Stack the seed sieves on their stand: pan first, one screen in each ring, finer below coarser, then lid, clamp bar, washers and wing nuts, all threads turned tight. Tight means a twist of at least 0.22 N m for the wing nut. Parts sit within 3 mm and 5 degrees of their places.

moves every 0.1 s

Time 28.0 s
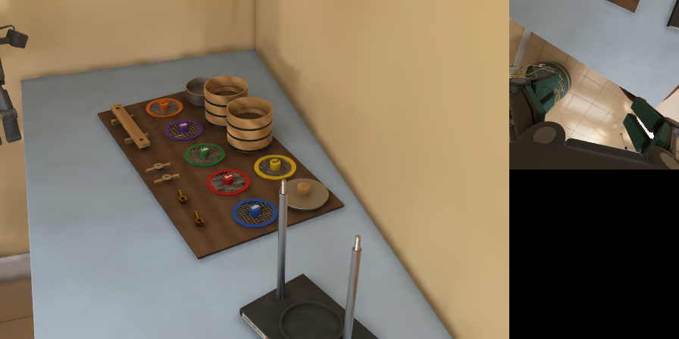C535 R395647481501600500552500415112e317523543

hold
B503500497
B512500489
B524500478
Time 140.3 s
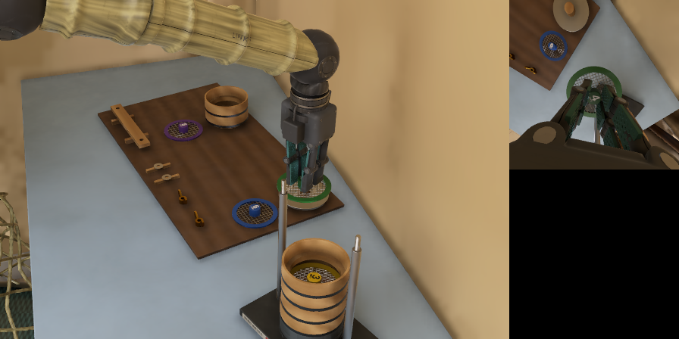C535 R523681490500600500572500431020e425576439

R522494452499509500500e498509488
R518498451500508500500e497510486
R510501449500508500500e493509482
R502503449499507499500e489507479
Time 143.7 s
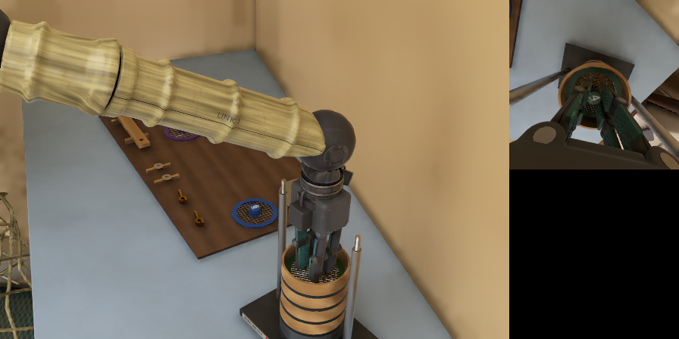C535 R524692450500600500559500420020e418586422

R500501500500500500514
Re500504497
hold
hold
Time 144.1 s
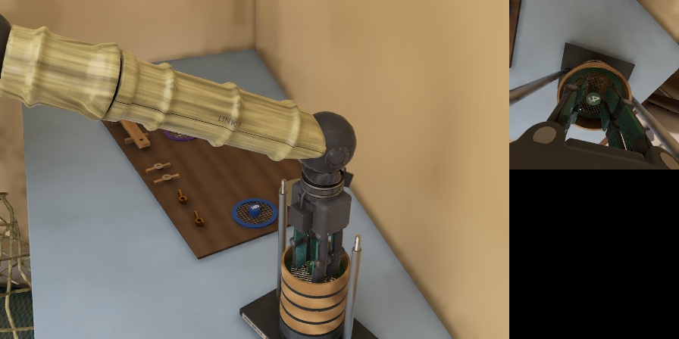C535 R524693450500600500559500420034e418587422

R499492501
R500480501
R502473505500499500490
R506473512500498500500
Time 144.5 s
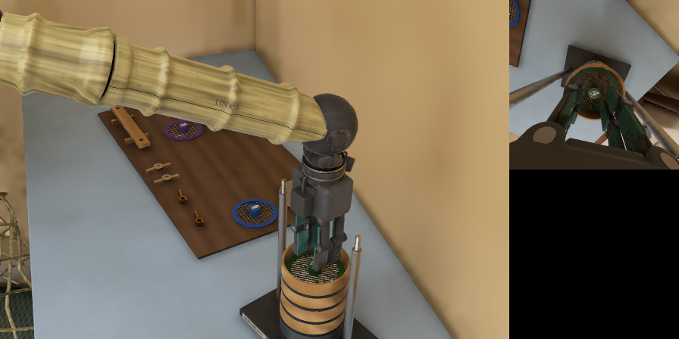C535 R524685451500600500560500420030e417583422

R511479525500496500500
R514486539500494500500e516497523
R508493549499493500500e516497524
R497496552500493500500e511493521
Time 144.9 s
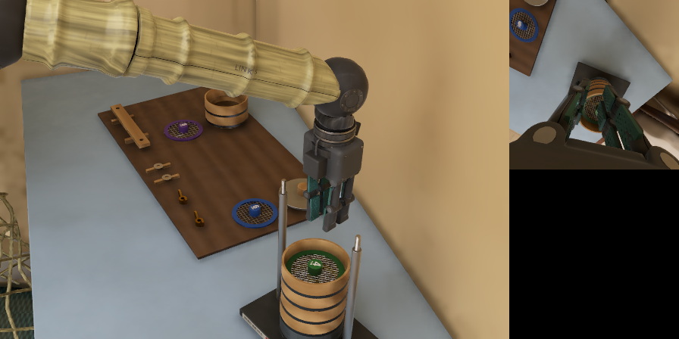C535 R529680468500600500567500426024e422581431

R488497553500493500500e506490518
R483499552500493500500e504489516
R481501551500493500500e504489516
R480503550501493500500e504491516
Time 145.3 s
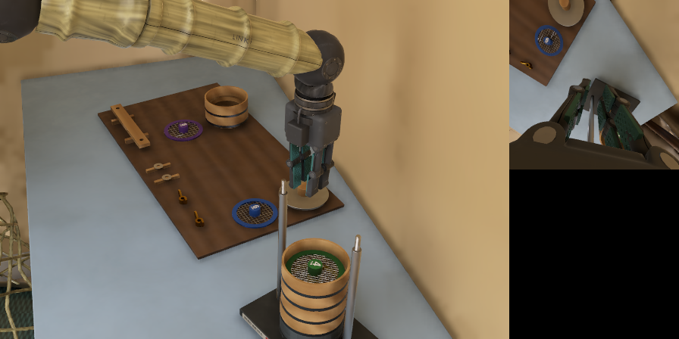C535 R523680488500600499574499432024e424576438

R480505550501493500500e506493517
R480507550500493500500e507494519
R480508550500494500500e508495521
R479508549501494501500
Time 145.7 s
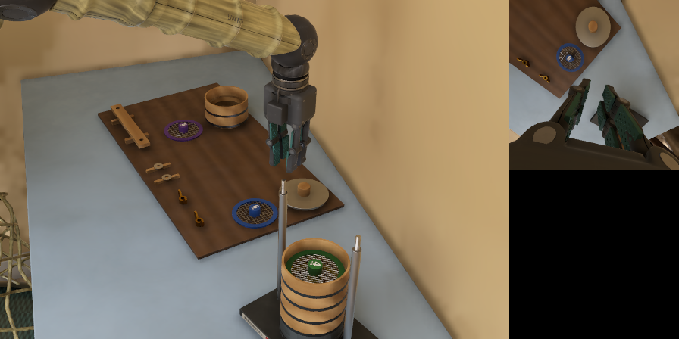C535 R514683513500600499581499441024e427573447

R480507549501493501500
R480508550500493500500e509496526
R480508550500493500500e509498526
R480508549501494500500e509498527
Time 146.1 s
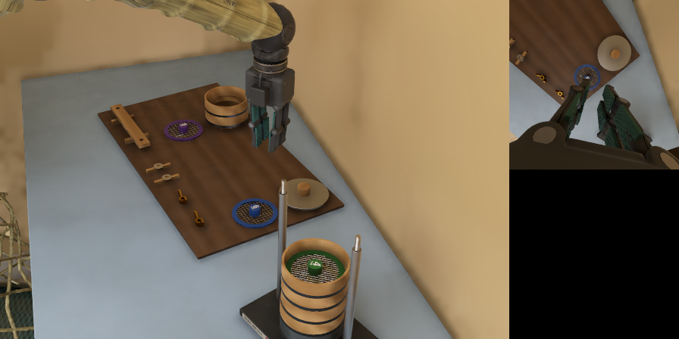C535 R506687535500600499587500450024e432571459

R480508549501494500500e509499529
R479508549500493500500e510500531
R480508550500493500500e509501532
R480508550501493500500e509501533
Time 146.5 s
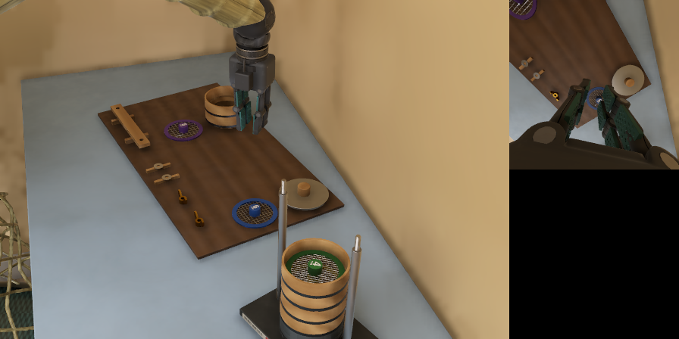C535 R498691557500600499591499459024e436571473

R480508549501493500500e508502534
R480508549500494500500e508503535
R480509549500494501500
R480508549501493500500
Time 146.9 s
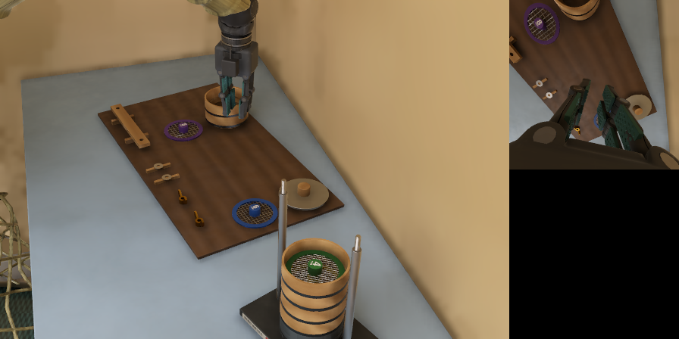C535 R490694578500600499595500468024e440572489

R480508549501493500500
R480507550500493500500e504508537
R480508550500493500500e504510537
R480509549501494500500e503510538
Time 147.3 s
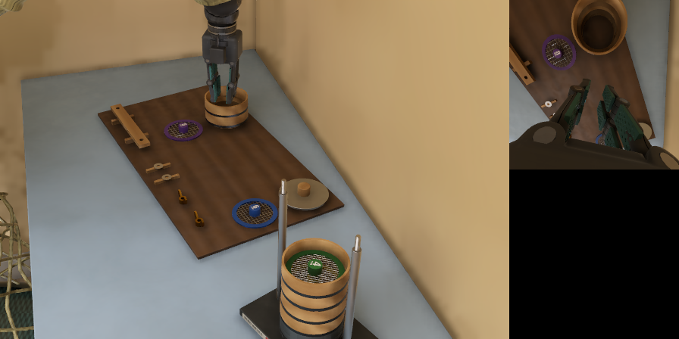C535 R482698600500600499598500478024e442575506

R480508548501494500500e501509539
R480509549501494500500e500511540
R482511547500496500500e499512539
R484511542e498512536
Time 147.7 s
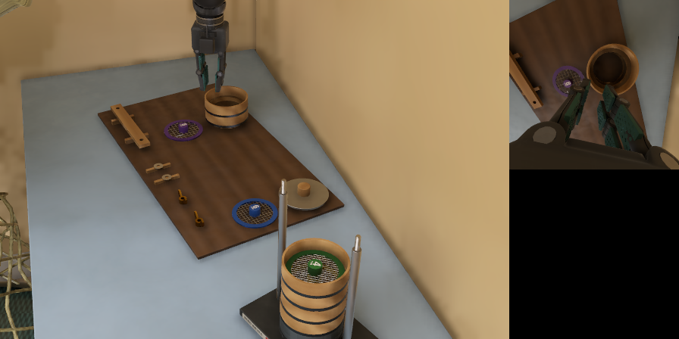C535 R474702622500600499599500485024e442580523

R487511533e498511528
R491510522
R496506512
R499503504
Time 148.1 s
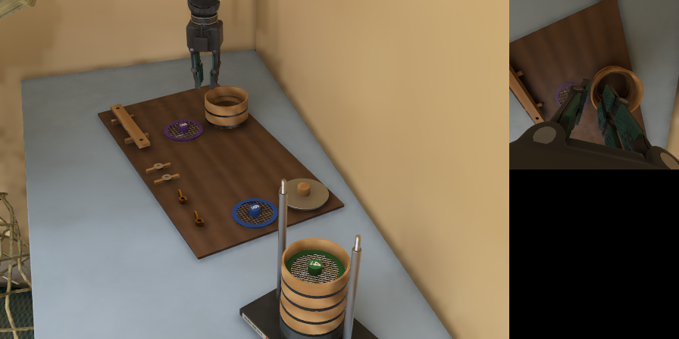C535 R471706630500600499599500485024e442584533

hold
hold
hold
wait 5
R500500499
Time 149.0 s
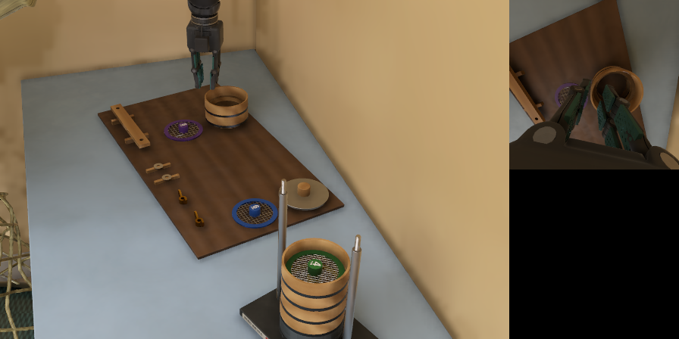C535 R471706630500600500599500485024e442584533

hold
hold
hold
R499514500
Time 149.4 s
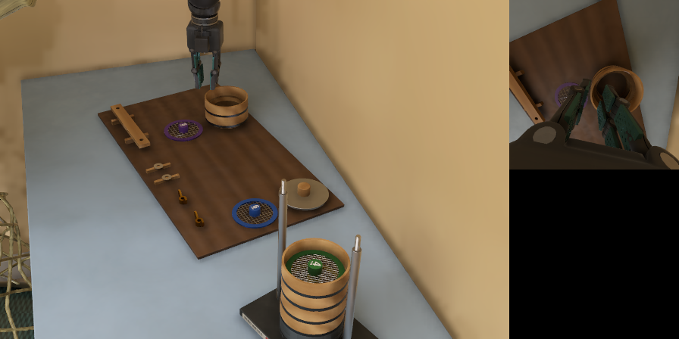C535 R471706630500600500599500485024e442584533

R499526501
R499527501
R500520501e504512503
R499513500501500499500
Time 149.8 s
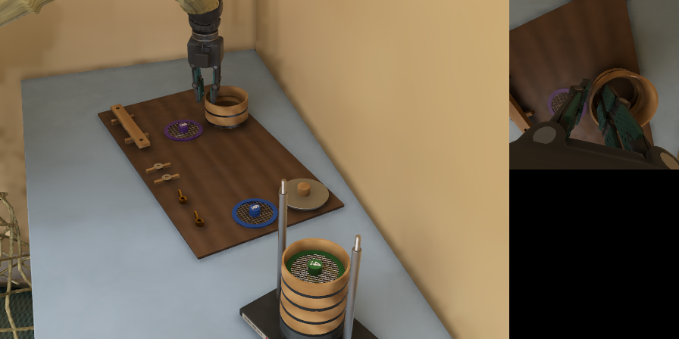C535 R471716630500600499599500485024e444590536

R500507499
R500502500
hold
R500500500500500500476
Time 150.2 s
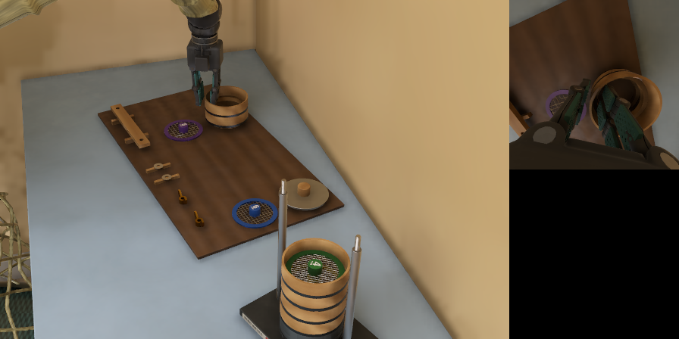C535 R471718630500600500599500485024e444590536

hold
hold
hold
hold
hold
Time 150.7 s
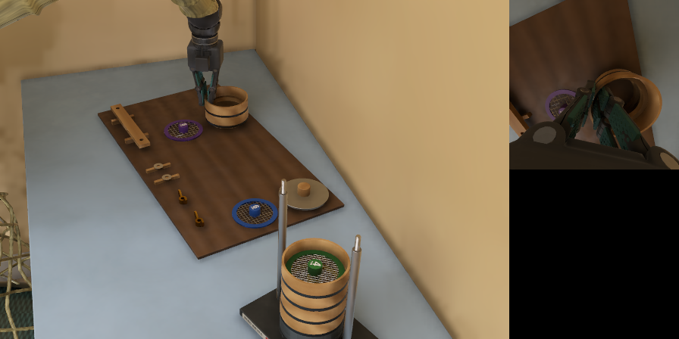C535 R471719630500600500599500485009e444591536

R500492500
R500483499
R500477490500498500500
R501476479500497500500
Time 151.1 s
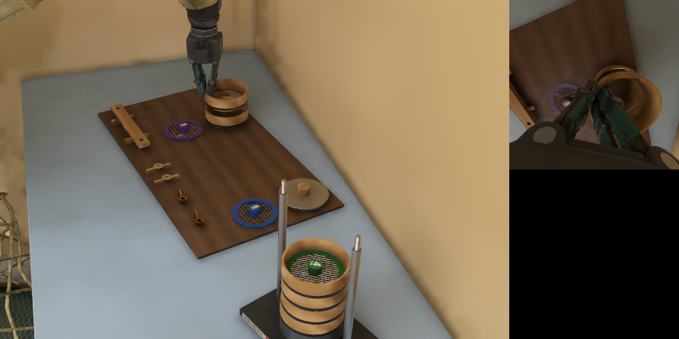C535 R471711627501600500599499487009e443586533

R503479464500496500500e501482464
R503483453500494501500e503484454
R503487447500493501500e502485451
R503489446499493500500e500486452
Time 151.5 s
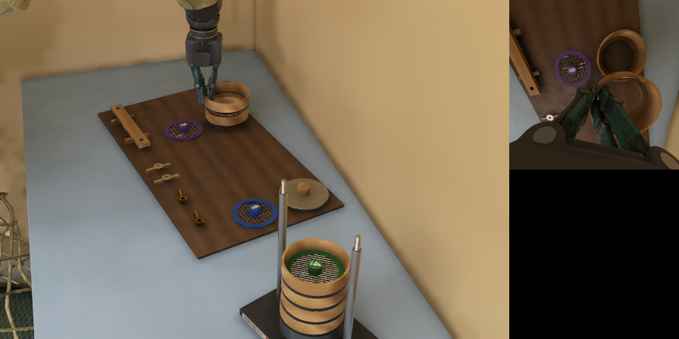C535 R472704607500600501600500496009e443578515

R503491446499494500500
R504491446499494500500
R504491446500494500500e495491450
R504491446500494501500e494494448
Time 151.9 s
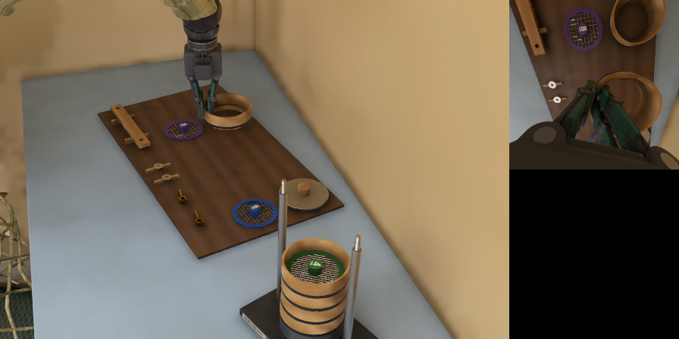C535 R473700583501600501600499505009e441573494

R504492446499493501500e492495449
R504491446499493500500e489495450
R503490446499494500500e487495450
R503491446500494500500e485497450
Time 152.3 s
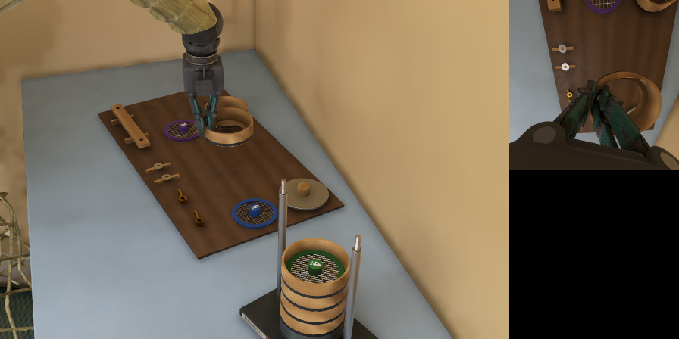C535 R474696559500600501599500515009e436571471

R504491447500494500500e483499451
R504491447499494500500e481500452
R504491447499494500500e480501453
R504491447499493500500e478502453
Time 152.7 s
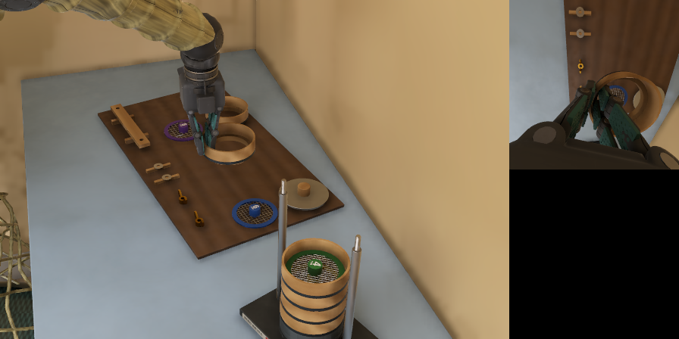C535 R475693535500600501597500524009e427571449

R504491446499493500500e477504453
R504491446499494500500e475506454
R504491447500494500500
R503491447500494500500
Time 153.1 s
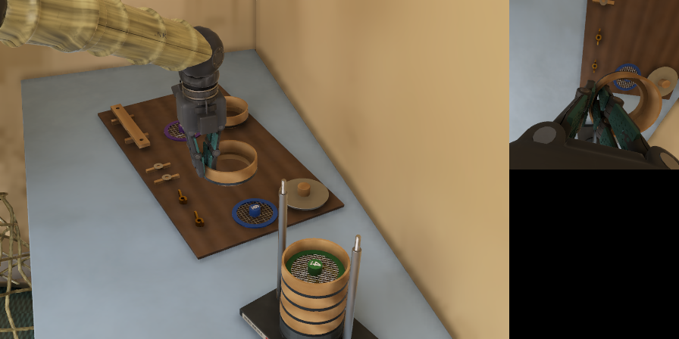C535 R476689512500600501594499534009e415574428

R504490447499494500500e471509460
R504491447499494500500e471512461
R505491447499494500500e471513463
R505490447499493500500e470513466
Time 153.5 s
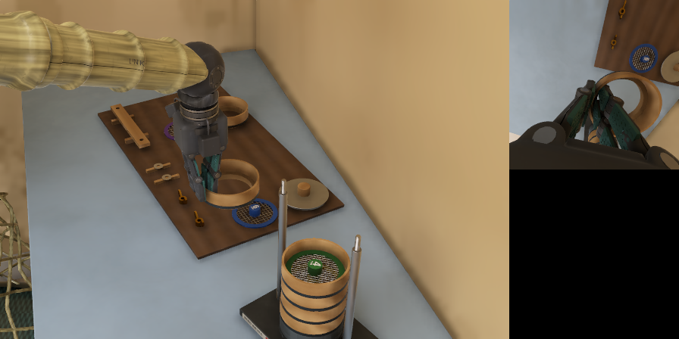C535 R477685488500600501591500542009e402579411

R504491447499493500500e470514468
R505491447499494500500e470514470
R506490446499494500500e472515473
R507490447499494500500e474516476
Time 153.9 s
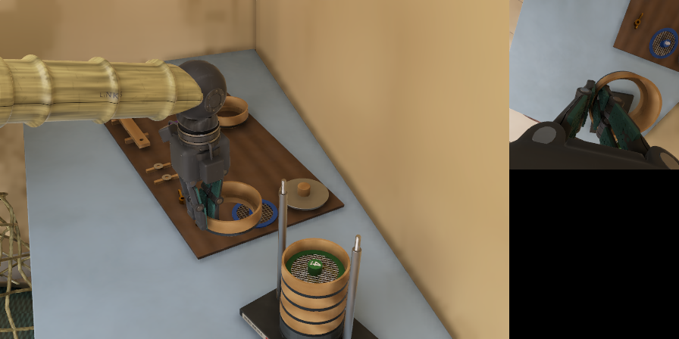C535 R479681464500600501586500551009e388586398

R512491448499494500500
R519491450499494500500
R529492457499494499500
R538494464499495499500e512504505
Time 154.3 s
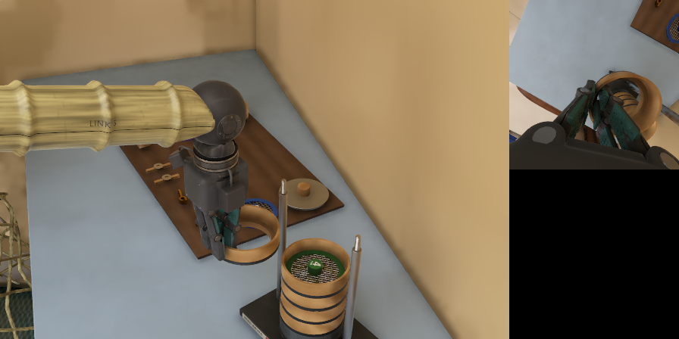C535 R487678444500600501581500559009e382591392

R541498472
R540502480
R531503488
R521503494
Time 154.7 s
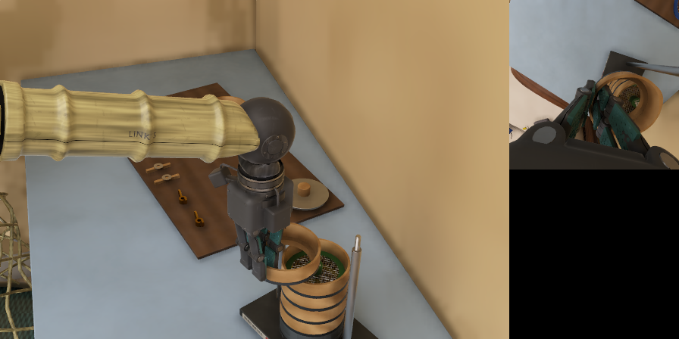C535 R501679435499600501580500560009e391591397

R511501498
hold
hold
hold
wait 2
